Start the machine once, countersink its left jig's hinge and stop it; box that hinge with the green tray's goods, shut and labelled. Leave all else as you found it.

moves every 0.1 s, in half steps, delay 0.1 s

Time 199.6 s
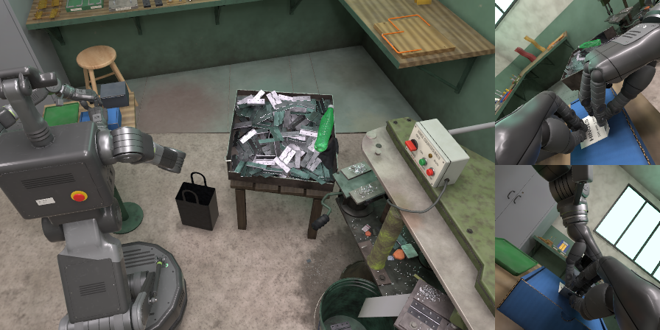C548 R322780585477571567478430568000t514539624i524550625m506550626r490543556l478542551e414780518 L318781597516598507407517467000t515459624i523452625m506451625r490458559l479459554e248738522

R499492498i500501500m500501500
R501492497t500499500i500502500m500502500
R501492497t501499500i500503500m500503500
R501492497t501499499i500504500m500504500 Lr500501501
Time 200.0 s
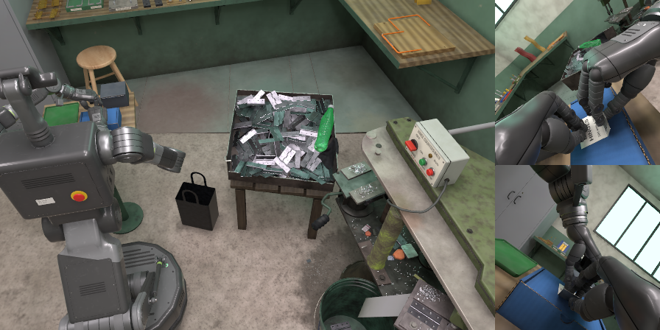C548 R322779585477571567478430567002t514535625i523552625m506552626r490543556l478542551e414780518 L318781597516598506407517467000t515459624i523452625m506451625r490458559l478459554e248738522

R501492497t501493499i500511500m500511500r500499504l500499503
R501490497t501490499i500511500m500511500
R502490492t501491499r500498507l501498506
R503492485t501494499
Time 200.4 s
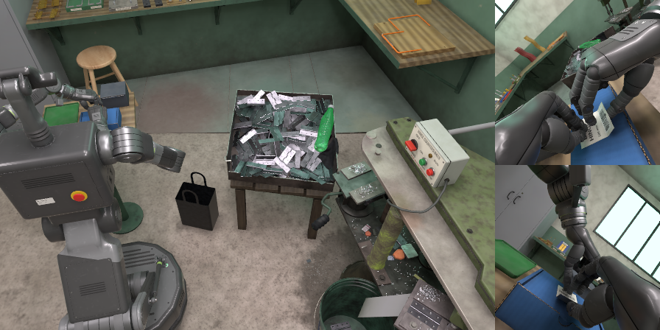C548 R322778585477571567478429567023t515526624i523563625m506564626r490541561l478540555e414780518 L318781597516598506407517467000t515459624i523452625m506451625r490459560l478459554e248738522

R505496477r500500503l500500503
R505496472t501498500r500500502l500500502
R509494463r500500502
R516492450
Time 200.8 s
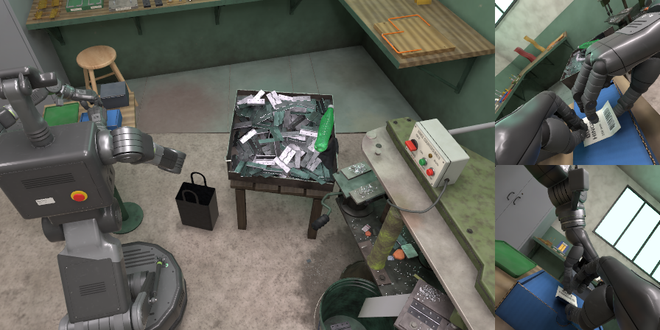C548 R323778581477571567478429567026t516524624i523564625m506564626r490541565l478539559e415781516 L319781596516598506407517467000t517458623i523452625m506452625r490459560l478459554e248738522

R536486448t499500500r500500501l501500501e538502481
R565476464e564486488 Li499502499m500502499
R585470488t499502501e585472492 Lt500493498i499503499m499502498r500499499
R594464496e593462490 Lt500492498m499503498r500499498l500500499
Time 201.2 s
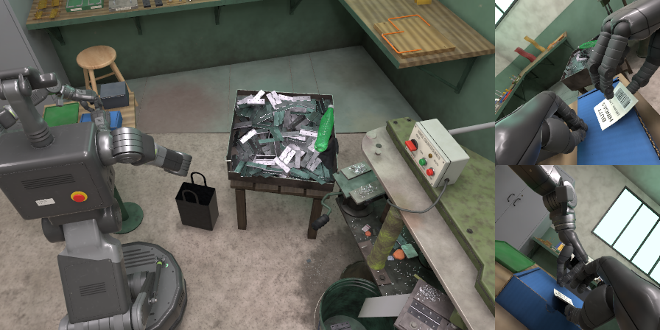C548 R333774574477571567478429567026t515524624i523564625m506564626r490541566l479539559e425779513 L319781596516598506407518467000t516458623i523451625m506451625r490459560l478459554e248738522

R592462497t500502500e595454486 Lt500491497i499504498
R591464495t500502500e596446484 Lt501490497m500504498r500499498l500499498
R573470496t500502500 Lt501490496i498505497r499499498
R540484498 Ll500499498
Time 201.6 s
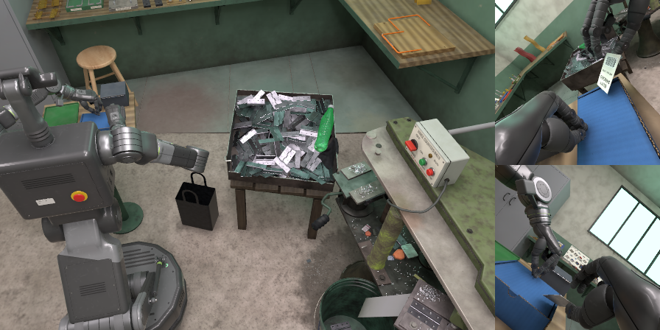C548 R350767573477571567478430567024t515526624i523564625m506564626r490541566l479539559e443769510 L319781596516598506407517467000t516457623i524451625m506451624r490457558l478459552e248738522

Lr500500498
hold
hold
Lr500499500
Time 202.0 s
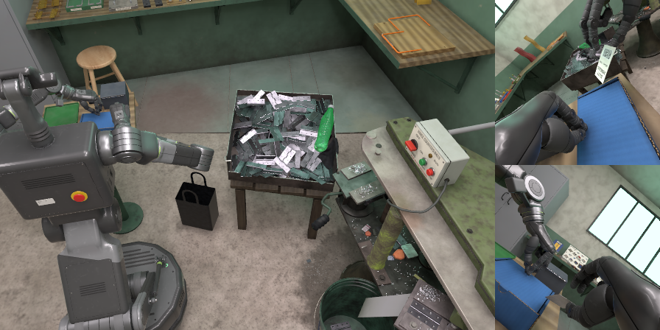C548 R352767573477571567478430567023t515527625i523564625m506564626r490541566l479539559e444769509 L319781596516598506407517467000t516457623i523451625m506451624r490457556l478458551e248738522

hold
hold
R499500503
Rt499500500
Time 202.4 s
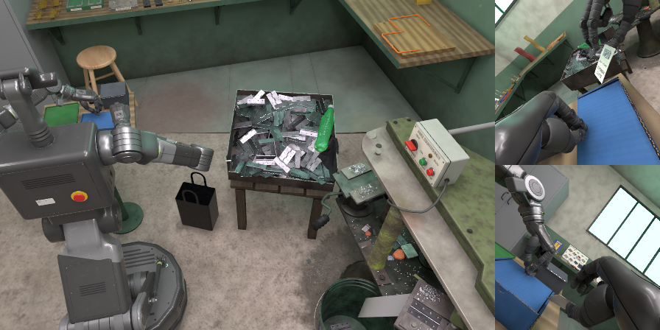C548 R352767573477571567478430567023t515527625i523564625m506564626r490541566l479539559e444769509 L319781596516598506407517467000t516457623i523451625m506451624r490457556l478458551e248738522

hold
hold
Rt500499500
hold
